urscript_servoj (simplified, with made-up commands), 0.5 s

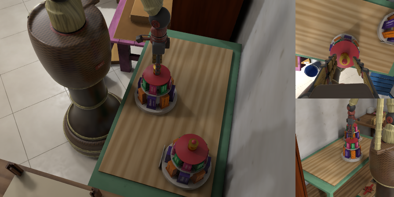R joints -16 9 37 106 0 27 -24, 475 126 1036, 0 0 -100, 64 -76 0, 58. Torso joints 387. Base. Camera 956 -513 1986, -35 42 -84, 76 65 0
servoj([-0.2765, 0.1627, 0.6527, 1.8427, -0.0063, 0.4774, -0.4189])
rq_move(144)
set_torso([0.387])
set_base([0.000, 0.000, 0.0000])

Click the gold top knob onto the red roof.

servoj([-0.2773, 0.1395, 0.6377, 1.8519, -0.0063, 0.5063, -0.4184])
set_base([0.000, 0.000, -0.0001])
